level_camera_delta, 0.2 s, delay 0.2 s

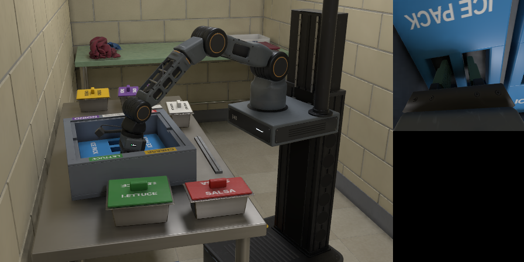R -232 599 1323, -23 97 -7, -30 0 95, 35. Base. Camera 639, 0 34 94, 100 1 0

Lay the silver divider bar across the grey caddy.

R500481500500500500515 B500500500
